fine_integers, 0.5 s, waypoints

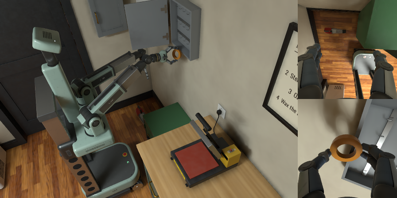R 786 -9 746, 97 11 -22, 18 32 93, 71, tips 0 -48 145, 12 41 146, -12 41 146. L 644 387 353, 0 0 -100, 0 -100 0, 126, tips 0 75 145, 12 -74 147, -12 -74 147. Camera 132 -1337 1710, 21 70 -69, 92 -38 -11
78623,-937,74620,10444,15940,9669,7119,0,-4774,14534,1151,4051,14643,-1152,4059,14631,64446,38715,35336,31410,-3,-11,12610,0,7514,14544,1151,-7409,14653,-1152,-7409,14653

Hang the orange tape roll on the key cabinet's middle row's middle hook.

78552,15,92849,12731,10935,11150,5647,0,-1016,13748,1151,957,14012,-1152,970,13941,64455,38715,35338,31408,0,15,12610,0,7514,14544,1151,-7410,14652,-1152,-7410,14652
